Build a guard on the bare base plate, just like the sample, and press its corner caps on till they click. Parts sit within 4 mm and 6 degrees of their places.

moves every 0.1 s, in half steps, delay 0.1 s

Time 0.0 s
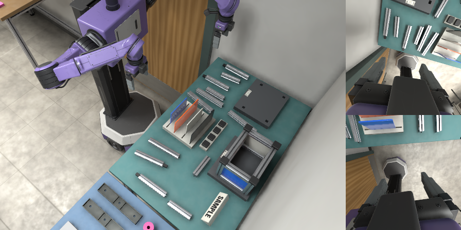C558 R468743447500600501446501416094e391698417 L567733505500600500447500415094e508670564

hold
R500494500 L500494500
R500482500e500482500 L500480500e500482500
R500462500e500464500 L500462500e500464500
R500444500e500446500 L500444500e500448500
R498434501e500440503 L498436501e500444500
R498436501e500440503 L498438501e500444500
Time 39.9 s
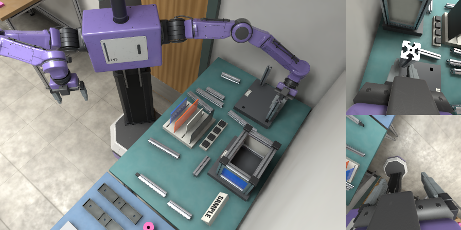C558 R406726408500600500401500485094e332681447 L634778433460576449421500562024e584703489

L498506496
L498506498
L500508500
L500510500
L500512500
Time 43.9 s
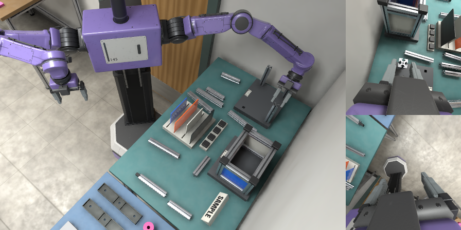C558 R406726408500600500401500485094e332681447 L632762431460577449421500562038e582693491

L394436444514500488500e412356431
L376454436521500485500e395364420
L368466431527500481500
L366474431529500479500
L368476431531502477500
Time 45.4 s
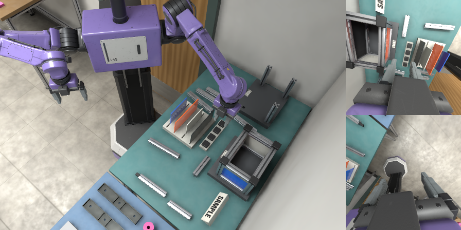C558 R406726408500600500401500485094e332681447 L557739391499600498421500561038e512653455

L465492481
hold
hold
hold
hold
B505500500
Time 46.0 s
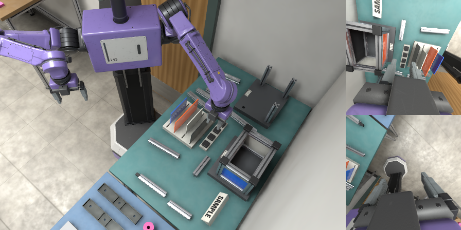C558 R406726408500600500401500485094e332682447 L551738387500600500421500562038e507654454

B516500499
B531500498
L502504490502500500500 B545500497
B555500497
B559500496
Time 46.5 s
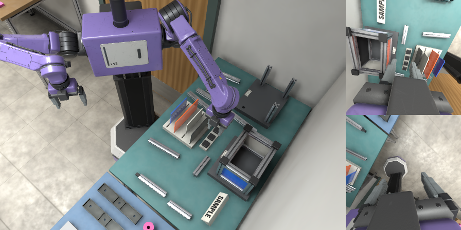C558 R407726395501600500401500486094e334682431 L552737374500600499422500562038e509654436

B557500496
B550500496
B539500497
B524500498
B509500500
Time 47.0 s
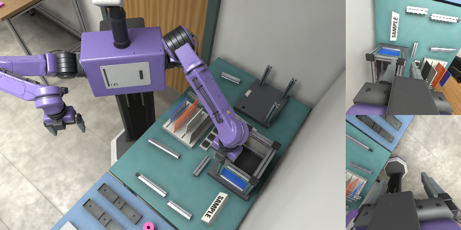C558 R410727369500600501401501487094e337681409 L554738345500600500422500563038e512654412

B501500507
B499500516
B499500526
B500500535
R504502494 L504504496 B500500544
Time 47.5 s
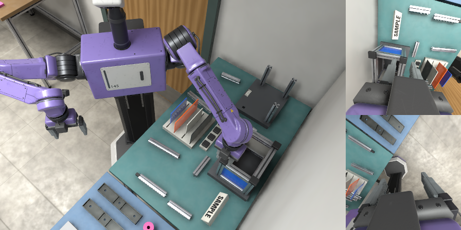C558 R415726367501600500402501482094e341682402 L560737351500600500419500559038e515654416

R504500496 B500500552
B500500559
B500500566
B500500572
L502500500 B500500576
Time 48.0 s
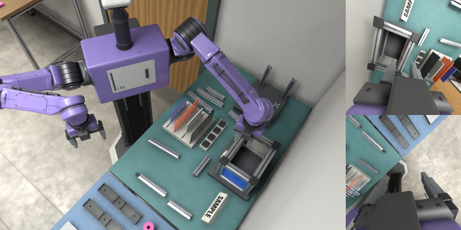C558 R436726361500600500408501462094e358681378 L582737375500600500409500541038e525654431

B500500580
R502500501 L502500501 B500500583
B500500585
B500500585
L501500503 B500500585
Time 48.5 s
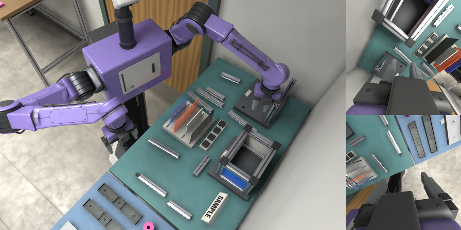C558 R468726360500600501423500436094e388681353 L603737417500600500401500512038e532654453

B500500583
B500500581
B501500577
B501500572
B500500566
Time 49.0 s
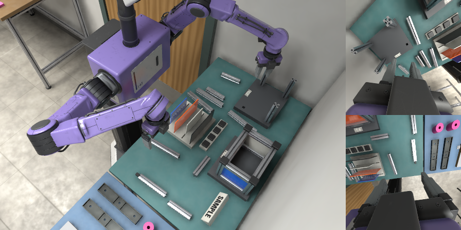C558 R498726368500600501445500417094e423681339 L611738462500600499401500483038e533654475

R499500498 L499500498 B500500559
B500500552
B500500544
B500500536
L500500496 B500500526
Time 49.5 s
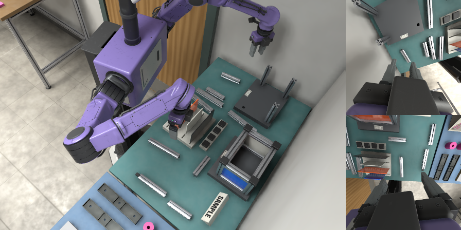C558 R516726378500600500462500408094e446681335 L608738492500600499407500464038e529654489

R499500498 B500500517
R496500497 L500498496
hold
hold
L499500498
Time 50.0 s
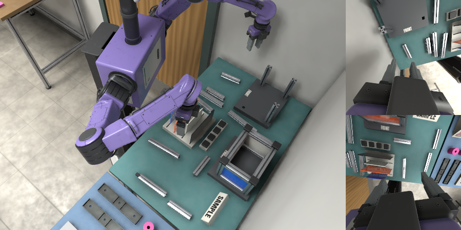C558 R520726381500600501466501406094e450681335 L607737498500600500408500460038e528654491

hold
hold
hold
hold
R490516489501500502460
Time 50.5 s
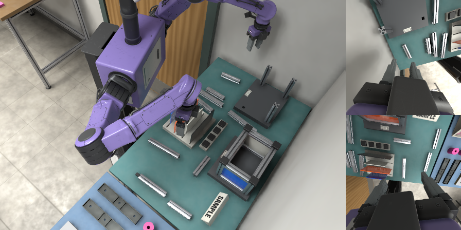C558 R519726381500600501466500406094e450682335 L607738498500600500408500461038e529654491

R479536477502502504460
R460564457506504508463
R449586443510506515500
R434604432515510526500
R428612429519512533500
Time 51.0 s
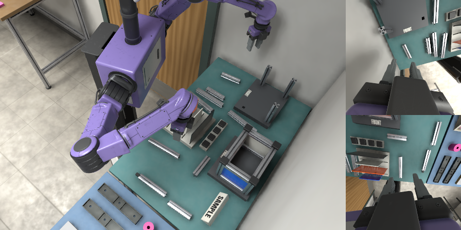C558 R512739372493600506463503407052e442695331 L607738498500600499408500461038e529654491

R426614428522514540500
R426614428522516543500
R426614428521516546500
R426616428520516544500
R426616428518514545500
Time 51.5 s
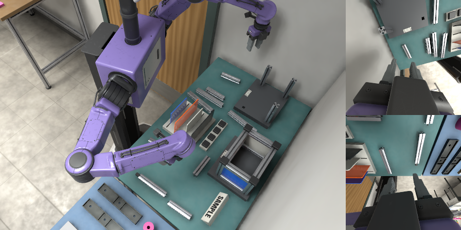C558 R497763357466591524452505413052e433712331 L607738498500600499408500461038e529654491

R429616430518512545500
R439612441514510538500
R453604452510508529500
R471586470
R485566483
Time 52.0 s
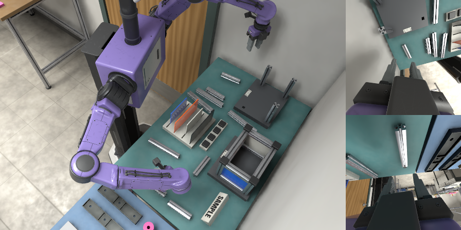C558 R485786346447577536445501417052e437710330 L607738497500600500408500461038e528654491

R495540494
hold
hold
hold
R500500500500500500500
hold
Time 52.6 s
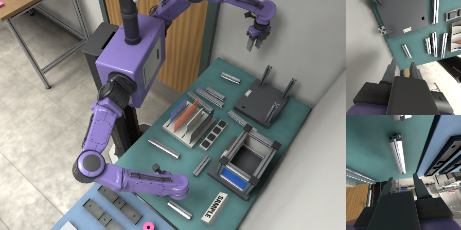C558 R484791345447577536445500417052e439709329 L607738498500600500408500461038e529654491

hold
R497518504500502500500
R496536506500504500500
R496554506500506500500e527500495
R498560505500506500500e531502495
R499558503
R499550503
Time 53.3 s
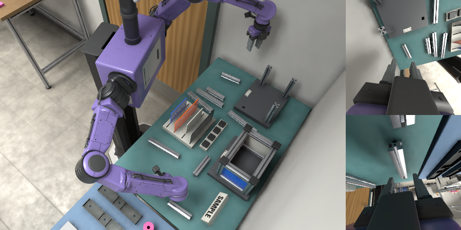C558 R484799346447576537442500418052e445709329 L607738498500600500408500461038e528654491

R500532500
hold
hold
R500500500500502500500
hold
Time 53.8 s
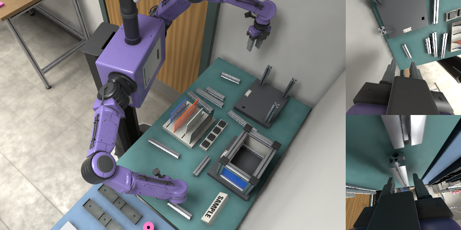C558 R484804346448576537442500419052e448709328 L607738498500600500408500461038e528654491

R500500500500500500460
R500500500500500500460
R500500500500500500460
hold
hold
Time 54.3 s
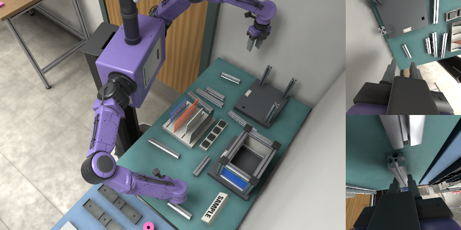C558 R484804346448576538441500419025e448709328 L607738498500600500408500461038e528654491

hold
R500478500
R500456500
R500428500
R499406503502498499500
R499382503504498498500
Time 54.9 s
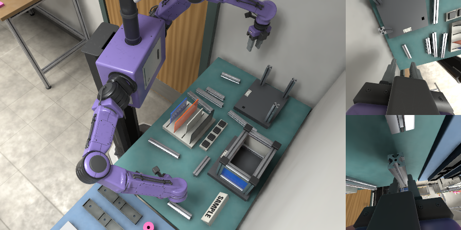C558 R484797346448577538441500419025e443709329 L607738497500600500408500461038e529654491

R501364502506496495500
R504352503510492488500
R507348505514488484500
R521352519516486478500
R540362536519484475500
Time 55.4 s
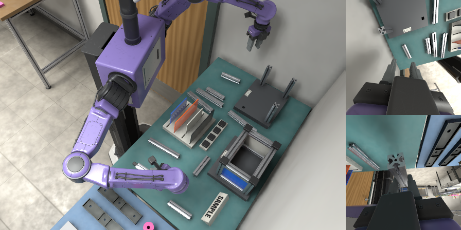C558 R485765347454579541446512417025e427719333 L607737497500600500408500461038e529654491

R567388562522480469500
R592416584524478463500
R609450600526476458500
R618476606524476454500
R625492610522476451500e574438492
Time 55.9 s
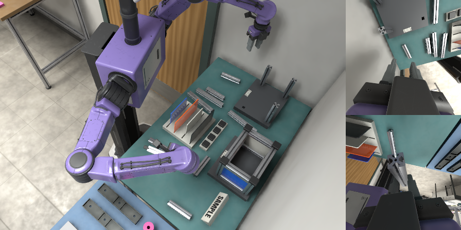C558 R503749363467581548466537414025e437706330 L607738497500600500408500461038e528654491

R625498610521476449500
R626500611520476447500
R626498611518474446500
R626498611516474447500
R626498611513476446500
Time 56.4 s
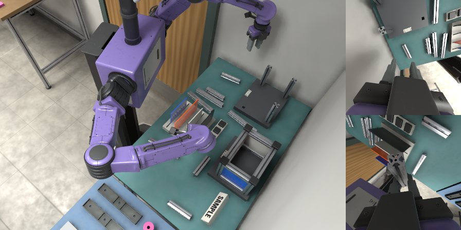C558 R528749385487583554498554416025e456696330 L607738497500600500408500461038e528654491

R626498611511476447500e597486518
R625498610511476445500
R623498610509476446500
R625498610506476445500
R626496611503478445500e599506542
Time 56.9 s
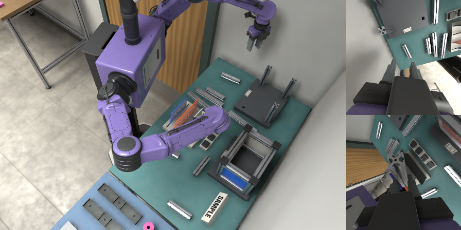C558 R554749408507581559533554422025e477693336 L607738497500600500408500461038e528654491

R624496612502478445500e601512550
R624494612501478444500e598514556
R623496610499478445500e598516565
R623496610496478444500e594520571
R622502609494480445500e591524578
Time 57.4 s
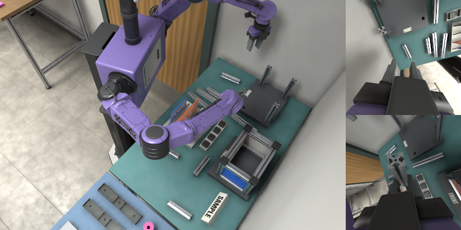C558 R580748430527575561562535430025e498696348 L607738498500600500408500461038e528654491

R618518606493482445500e583532581
R610542599492484448500e578544584
R591576582491486455500e566558577
R569604561493490463500e549572562
R541616537494494474500
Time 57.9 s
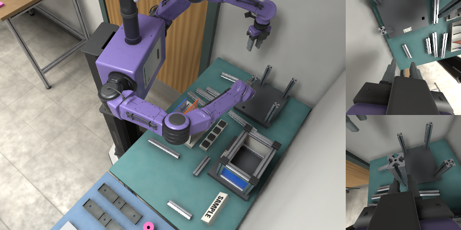C558 R601759449543567560578507437025e513705364 L607738498500600500408500461038e528654491

R521610519498496483500
R508588507
R501568502
R498542501499500498500
hold
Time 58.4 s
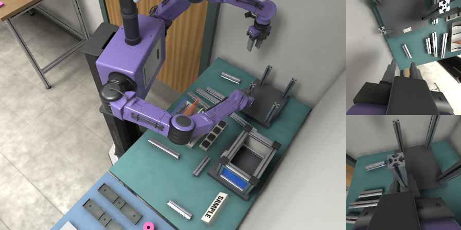C558 R604776451547565561579501439025e515715368 L607738497500600500408500461038e528654491

hold
hold
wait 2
R502502499502502499500
R501506497
R503508496
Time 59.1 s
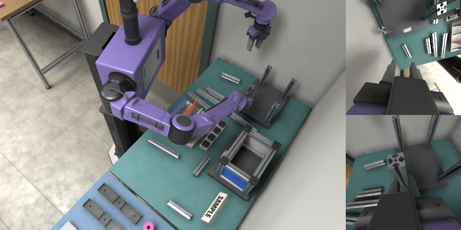C558 R604778451547565560579500438025e516716369 L607738498500600500408500461038e528654491

R500506496502502499500
R501506497
R499510498
R500512500
R500512500
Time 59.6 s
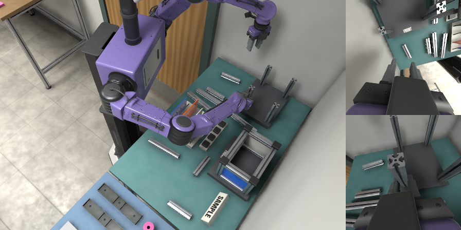C558 R604780451548564560578500437025e515717369 L607738498500600500408500461038e528654491

R500512500
R500512500
R500512500
R500512500
R500512500
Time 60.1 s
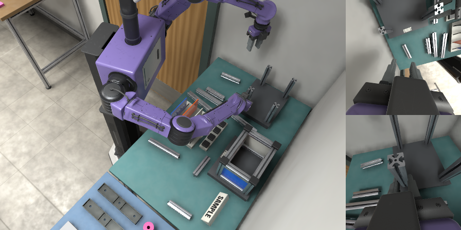C558 R604783451548564560578500438025e516719369 L607738498500600500408500461038e528654491

R500512500
R500512500
R500510500
R500508500
hold
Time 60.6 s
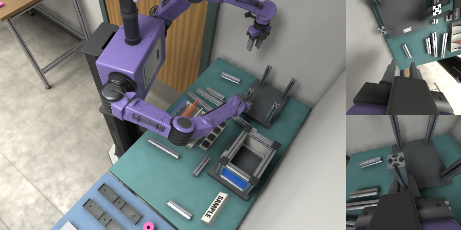C558 R604785451548564560578500438025e516720370 L607738498500600500408500461038e528654491

hold
R500504500500500500513
hold
R500502500
hold
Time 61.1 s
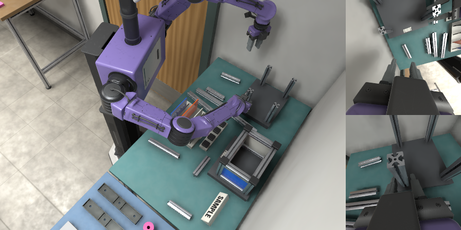C558 R604786451548564560578500438038e516721370 L607738498500600500408500461038e528654491

R498494501
R498476501
R500454500e497474490
R500430500e499458489
R500412500e495448485
